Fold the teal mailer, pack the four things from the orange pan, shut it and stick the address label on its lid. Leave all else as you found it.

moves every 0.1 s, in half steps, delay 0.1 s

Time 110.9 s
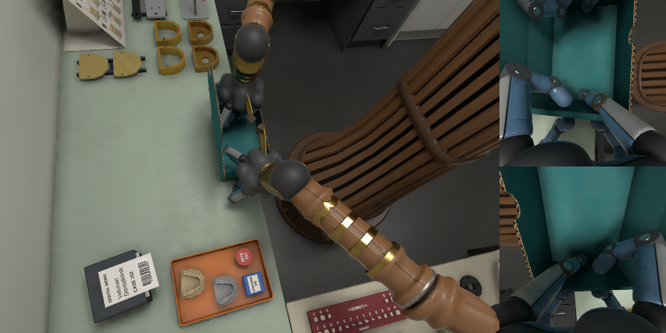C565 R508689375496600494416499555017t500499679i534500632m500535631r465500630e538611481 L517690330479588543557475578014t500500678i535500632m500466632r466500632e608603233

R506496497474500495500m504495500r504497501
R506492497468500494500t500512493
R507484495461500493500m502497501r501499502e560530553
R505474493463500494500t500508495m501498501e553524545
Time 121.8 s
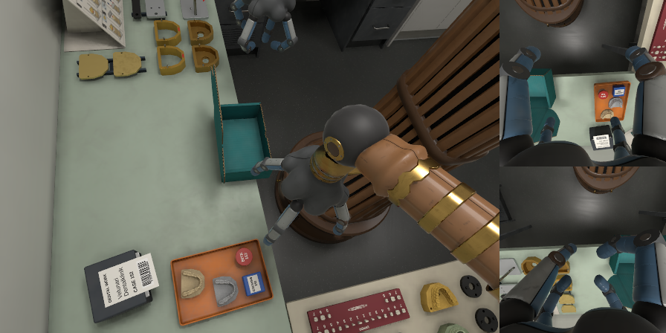C565 R521647412500600500442500418114t500435691i568500675m501568675r432500675e541566514 L540647296500600500582500442195t500610679i609500679m500390679r391500679e605545221

Rt500470490
Ri513500498m500512498r487500498
Rr496500499
Rt500498499
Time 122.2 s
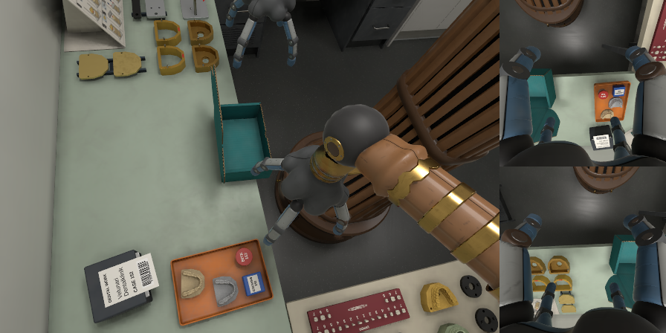C565 R521647412500600500442500418196t500390679i609500679m500609679r391500679e541566514 L540647296500600500582500442195t500610679i609500679m500390679r391500679e605545221

hold
R504500498t500501500 L500500498t500497500i498500500m500503500r503500500
R511504489t500501500 L495504491t500491500i492500500m500509500r508500500
R521508476500500502500 L486512482500498500500t500488500i488500500m500512500r512500500
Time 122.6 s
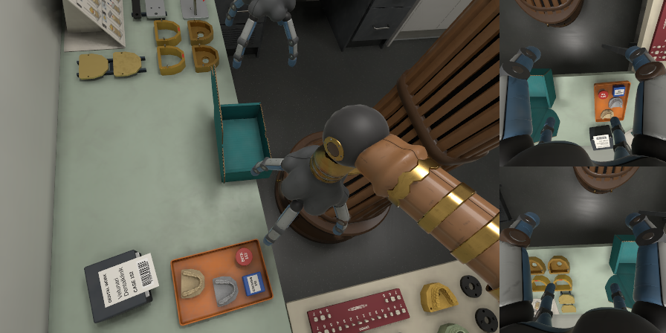C565 R521647411500600500442500418196t500390679i610500679m500609679r391500679e540567513 L540648296500600500582500442195t500608679i608500679m500393679r393500679e605546221

R537516456499500506500 L474524469500496500500t500490500i489500500m500512500r512500500
R552522438499500510500 L463534457500496500500t500493500i489500500m500512500r512500500
R559526428499500510500e459532435 L456540448500496500500t500495500i489500500m500512500r512500500e492524503
R563528425497500510500e459534425 L450544444500494500500t500495500i489500500m500512500r512500500e489524505
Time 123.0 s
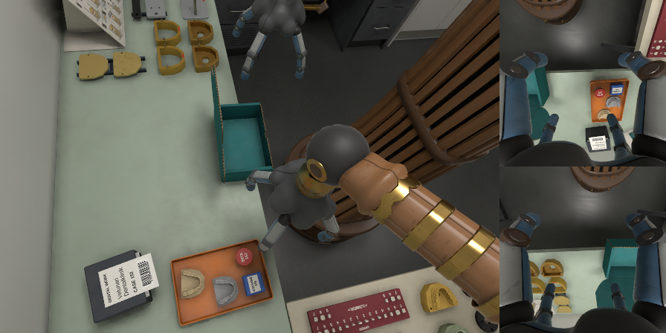C565 R530652400495600499442496418196t500390679i610500679m500609679r391500679e533573502 L533654288501600500583500444166t500594679i592500679m500409679r409500679e605550221

R564530423497500510500 L449544442500492502500t500494500i489500500m500512500r512500500
R566530423497500510500 L450542444500494502500t500492500i488500500m500512500r512500500
R565528425499500512500 L454538450500494502500t500491500i488500500m500512500r512500500
R563528427499500512500 L463532459t500491500i488500500m500512500r512500500e478522512
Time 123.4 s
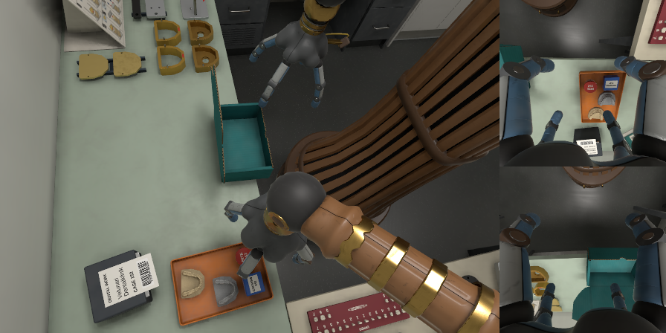C565 R543659383487599498442491419196t500390679i610500679m500609679r391500679e525583482 L521664275501600501586500448142t500586679i578500679m500424679r424500679e603557222

R559536428497500510500e482546397 L475520473498498502500t500491500i488500500m500512500r512500500
R552544434497500508500e491546406 L486510484498498502500t500491500i488500500m500512500r512500500
R536556448e501544428 L495504495t500491500i488500500m500512500r512500500
R519568460498500502500e508542453 L500500502t500489500i488500500m500512500r512500500
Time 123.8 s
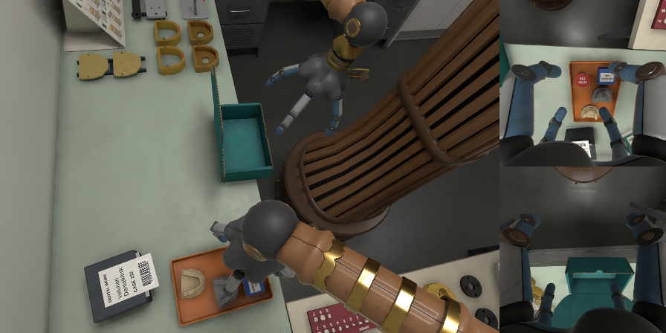C565 R555668367480598497443486419196t500390679i610500679m500609679r391500679e523594460 L516669269501600500587499450115t500574679i563500679m500439679r439500679e601559223

R510574469e512538469 Lt500488500i488500500m500512500r512500500
R505574472 Lt500488500i487500500m500512500r512500500
R499566476 Lt500488500i487500500m500512500r512500500
R494556479 Lt500488500i487500500m500512500r513500500
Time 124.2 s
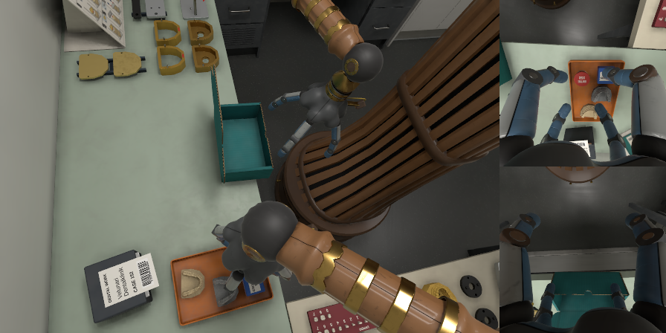C565 R557684360480598497443486419196t500390679i610500679m500609679r391500679e525602453 L516669269500600500587500450086t500559679i548500679m500453679r453500679e601558223

R479532487 Lt500487500i488500500m500511500r507500500
R466512494e495490505 Lt500487500i494500500m500506500r506500500
R458500497498498500500 Lt500487500i496500500m500503500r504500500
R458498499 Lt500497499i494500498m500505498r506500498
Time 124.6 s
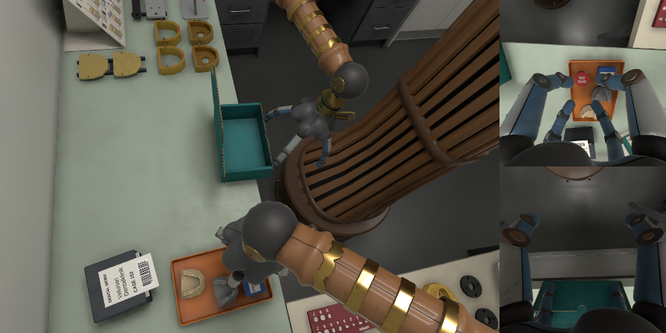C565 R551690356480598497443486419196t500390679i610500679m500609679r391500679e525602453 L516669269500600500587500450057t500542679i536500679m500465679r464500679e601558223

R458498497500498500500 Lt500491496i483500493m500517493r517500493
R458498497500496502500 Lt500498500i499500500m500501500r501500500
R460498497 Lt500492498i493500497m500507497r507500497
R460498497500498500500r499500500e492482503 Lt500487495i486500493m500513493r514500493
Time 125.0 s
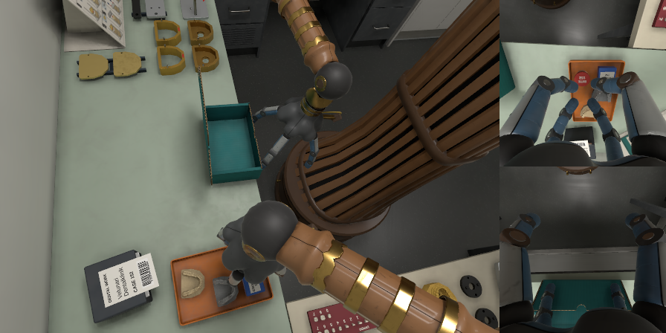C565 R540690355480598496445486418196t500390679i610500679m500609679r391500679e524599455 L516669269500600500587500450041t500533677i527500677m500473676r472500676e601558223

R458498497500496500500e492480501 Lt500501501i507500502m500493502r493500502
R458498495e494484503
R460498497498498500500e496488503 Lm500486506
R460498497498498500500
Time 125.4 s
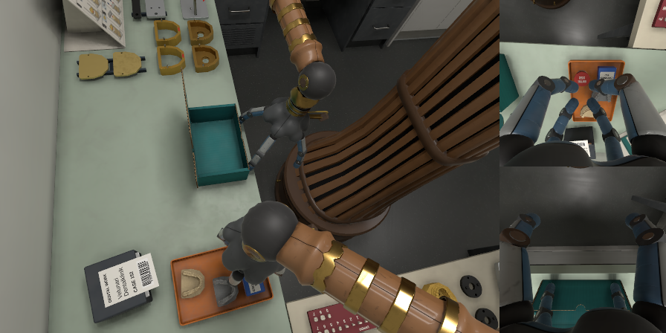C565 R532690354480598496446486417196t500390679i610500679m500609679r390500679e523596455 L516669269500600500587500450045t500533678i531500678m500469677r469500677e601558223

R466498498500498502500
R476498499500498502500
R498492502
R521482509
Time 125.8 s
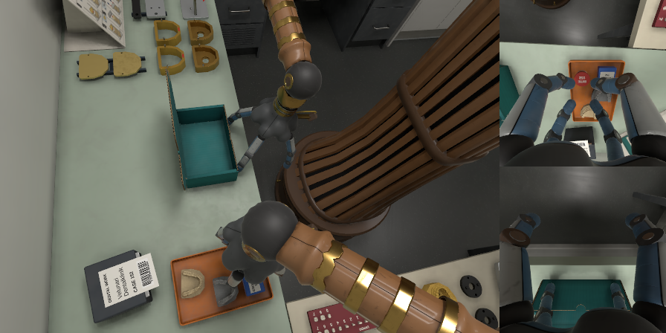C565 R525690353480598496448486416196t500390679i610500679m500609679r390500679e522594456 L516669269500600500587500450049t500534679i534500678m500466679r466500678e601558223

R526466515
R519448524500500500500e492472519
R506428531e489456529
R496416536e490450537
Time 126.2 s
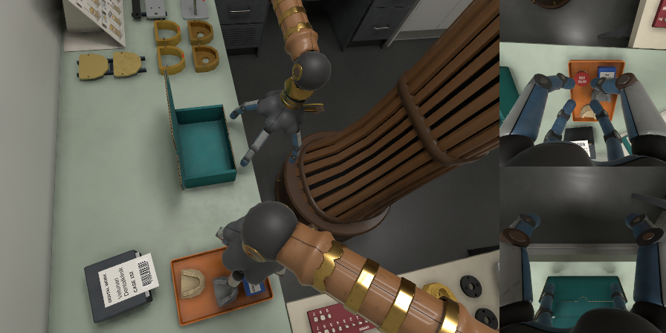C565 R529679358479598495448485416196t500390679i610500679m500609679r390500679e521589461 L516669269500600500587500450049t500534679i534500678m500466679r466500678e601558223

R487416545500500498500e493446545
R478420552500500496500e498446554
R460438562503500492500
R445456570503500490500
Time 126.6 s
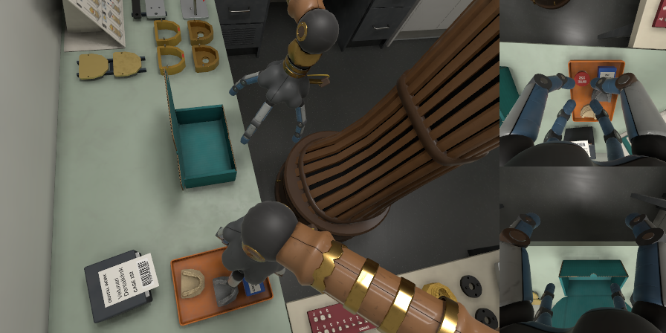C565 R525663367481598495448486416196t500390679i610500679m500609679r390500679e520577474 L516669269500600500587500450049t500534679i534500678m500466679r466500678e601558223

R439468573503500490500
R439470573503500490500
R437472571503500490500e519468559
R437472573503500490500e518464550
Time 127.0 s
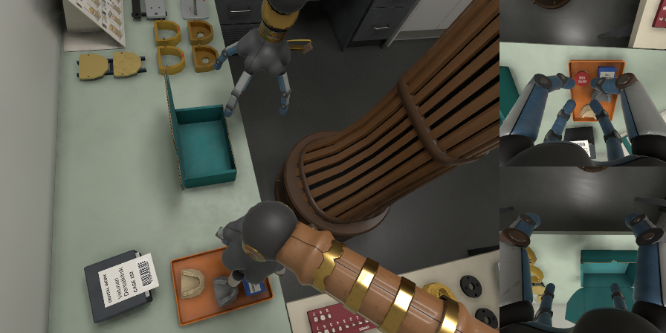C565 R512656383489599497447492415196t500390679i610500679m500609679r390500679e525570489 L516669269500600500587500450049t500534679i534500678m500466679r466500678e601558223

R437472573503502490500e519468547
R439470571503502490500e518476538
R444474566501500490500e515478530
R451478559501500492500e512484522
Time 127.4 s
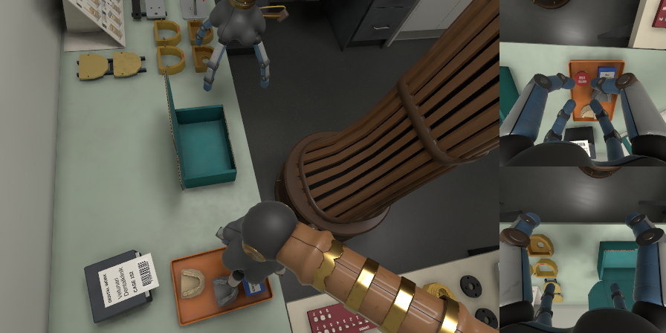C565 R498650398497600499447497415196t500390679i610500679m500609679r390500679e530564499 L516669269500600500587500450049t500534679i534500678m500466679r466500678e601558223

R467482540502500496500e507490513
R481488524502500498500e502494504
R493496511
hold
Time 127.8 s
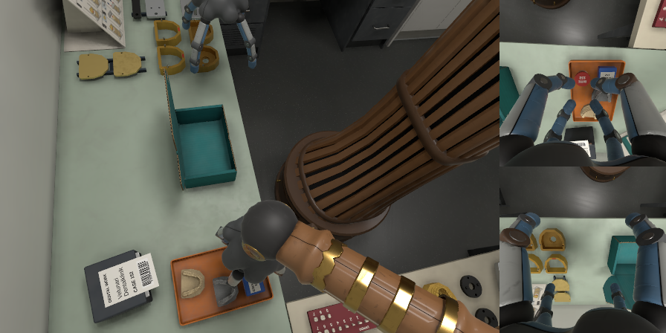C565 R491647406500600500447500415196t500390679i610500679m500609679r390500679e531562502 L516669269500600500587500450049t500534679i534500678m500466679r466500678e601558223

hold
hold
L502512502
L502528502
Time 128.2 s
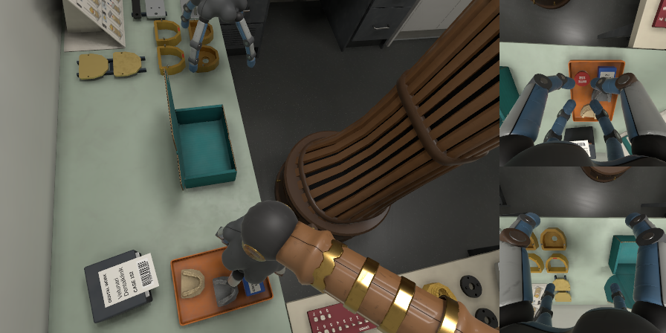C565 R491647406500600500447500415196t500390679i610500679m500609679r390500679e531562502 L516670269500600500587500450049t500534679i534500678m500466679r466500678e601559223

L502544502
R502498500 L500556502
L502556502
L502544500e489530511
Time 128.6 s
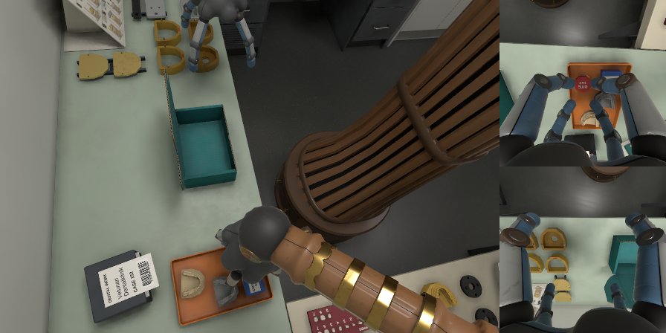C565 R491647406500600500447500415196t500390679i610500679m500609679r390500679e531562502 L516681270501600500587499450049t500534679i534500678m500466679r466500678e600567224

L504532500e493518507
L504522498
L502514496
L502510496
